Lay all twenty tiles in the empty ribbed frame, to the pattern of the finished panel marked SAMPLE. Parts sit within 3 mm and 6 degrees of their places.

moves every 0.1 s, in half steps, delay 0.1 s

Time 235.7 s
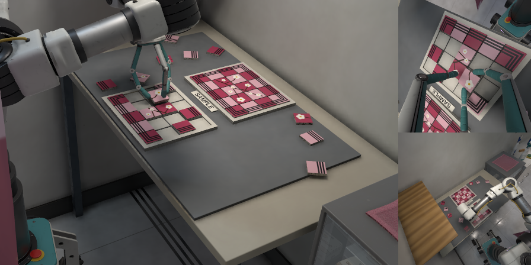C536 R486720600519593467453538579048t500474699i528514700m471515700e493627538

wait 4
R496498502
hold
hold
R498498502
hold
hold
R498500502
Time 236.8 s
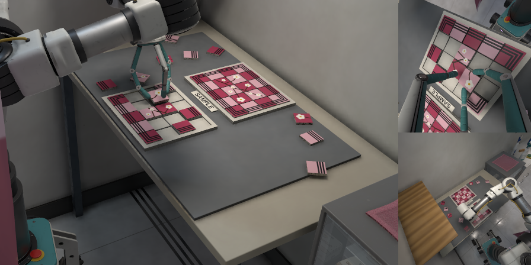C536 R486720600519593468453538580048t500474699i528514700m471515700e493627538

R496504500500502500500
R496510500
R496514500
R498514502
R498510500
hold
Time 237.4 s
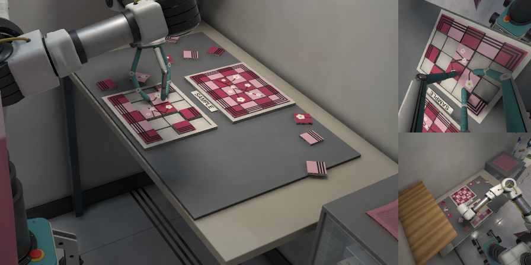C536 R485723600518593467454538580048t500474699i528514700m471515700e493629539

R498500500
hold
hold
R498498500t500498500i496500499m504500499
Rt500489501i504504500m496504500
R498496500t500479501i512509500m488508500
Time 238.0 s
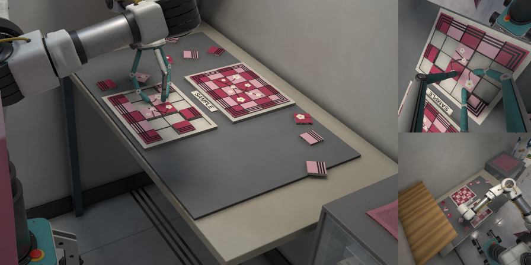C536 R485724600519593467454537580049t500473699i529515700m471516700e494629538

R498492502500498498500t500480501i514510500m486509500
R499482508496488496500t500488500
R497474516492474495500
R496472530487456491500
R495474540483440485500i501500500e466476555
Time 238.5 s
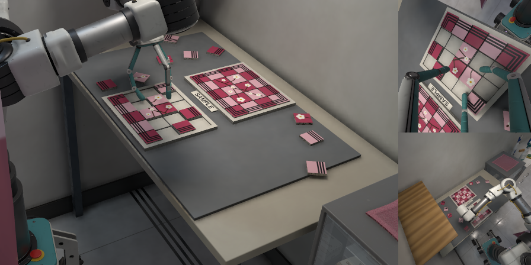C536 R486721602524591467447541574088t500450700i543525700m457525700e493628540

R491480551483428479500
R490482557482422475500
R490488563484420473500
R491492567488420471500
R491494579492420470500
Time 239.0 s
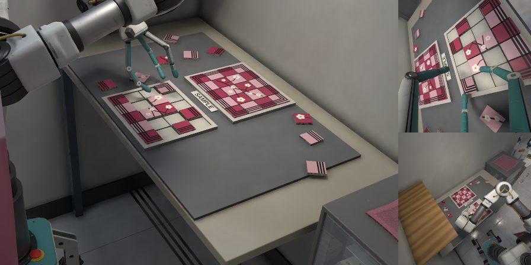C536 R487716613552582476426557535088t500450700i544525700m456525700e484623553

R492498593496422470500e468488536
R494500609500430474500e468492536
R496500623502442478500e480522535
R497500629503458486500e489554539
R501504630501472490500e493584543
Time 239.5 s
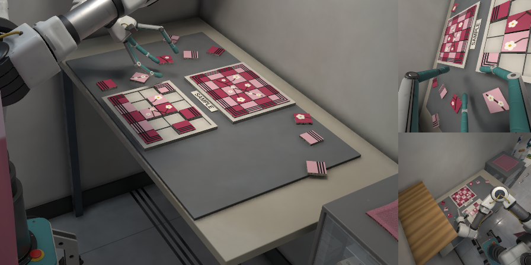C536 R487715640573567512434574488088t500450700i544525700m456525700e477622562

R503510624e487598547
R502518610502492498500e481598547
R500522580e483590537
R500524552e491590521
R500518524e500568506
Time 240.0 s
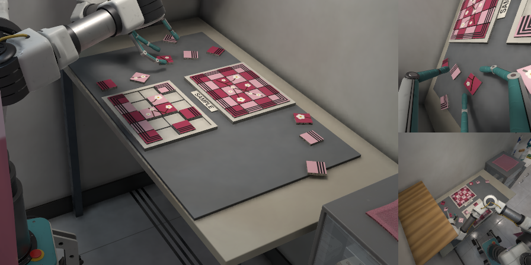C536 R488718665574565519438576482088t500450700i544525700m456525700e473641572

hold
R500500500502500498500
hold
hold
hold
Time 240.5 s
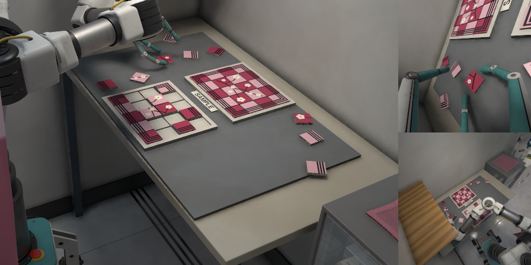C536 R488720667574564520438577483088t500450700i544525700m456525700e473650573

hold
hold
R500498496
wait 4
R498516500t500505500i495497500m505497500
R498532500t500511500i490494500m510494500e500534500
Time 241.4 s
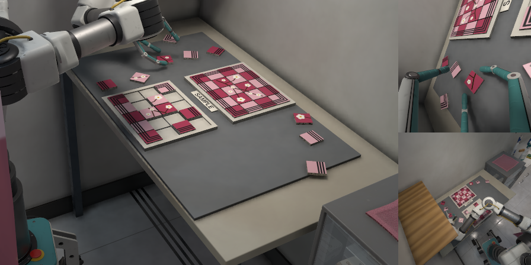C536 R488720667574564520438577483088t500450700i544525700m456525700e473650573

R498530500t500512500i490494500m510494500e500536500
R498516500t500512500i489494500m510494500
Rt500512500i489495500m511496500
Rt500503499i496499499m504500499
Rt500504499i494498499m506498499
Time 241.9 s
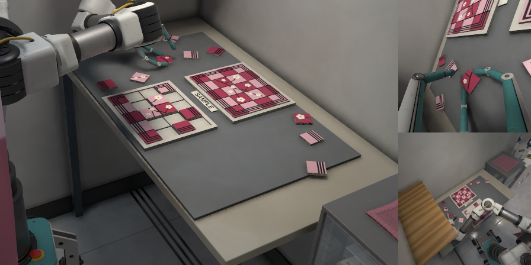C536 R488725667574564520438577483053t500468700i529515700m470515699e473654573

R498494498
R498478494t500504499i494498499m507498499
R497458486t500502500
R491436461t500501500
R487428431i494499499m506499499
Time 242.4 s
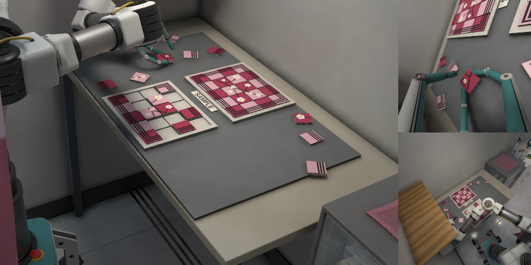C536 R488722666574564520438577483049t500473698i529514699m471514699e474653572

R481438399500500502500
R480458379
R477478367498498506500e558462418
R478490363497496508500e550442416
R480494361493494515500e544416407
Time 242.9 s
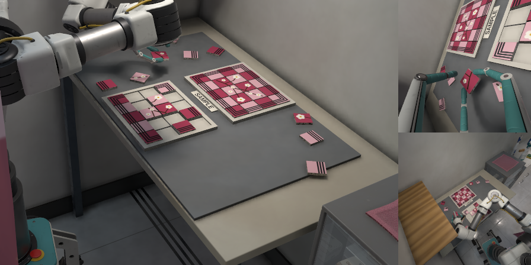C536 R484711648573565521437576483048t500473699i529514699m471515699e486645558

R482496361491490521500e546430389
R482496363486486531500e555456362
R485502365483480541500e553484342
R490508378479476548500e549514332
R493516394477474548500e539530337
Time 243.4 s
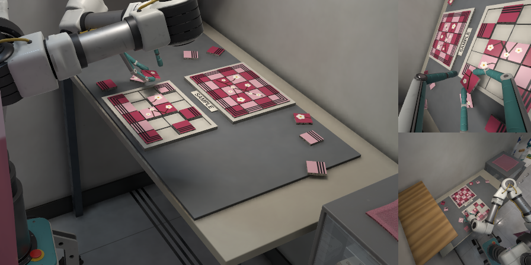C536 R480711617560576523429565473048t500473699i529514699m471515699e497632531

R495524424479478540500
R497528454484486529500
R495520480491492515500
hold
R498500500
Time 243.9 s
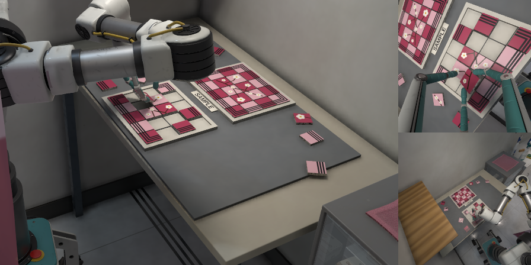C536 R477718597530594518419535453048t500473699i529514699m471515699e502638507

hold
hold
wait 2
R496498502
hold
hold
